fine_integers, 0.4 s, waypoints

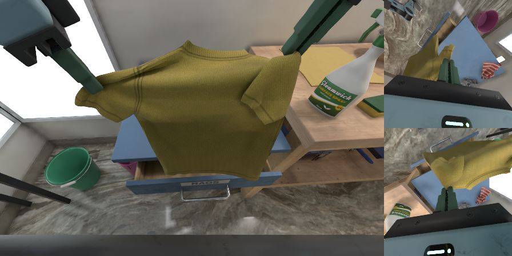R 439 -154 467, 10 25 -96, 9 96 26, 3. L 412 162 423, 13 -16 -98, 83 56 2, 3. Base. Head 0 52. Camera 207 0 568, 62 0 -79, 0 -100 0
43943,-15367,46659,1565,30224,3909,331,41209,16182,42326,13784,26059,-1169,302,0,0,0,0,9062

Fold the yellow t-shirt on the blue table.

49135,-14937,43531,1412,28660,3394,518,45859,16519,39238,13556,25850,-301,0,43,3,-1,0,8976
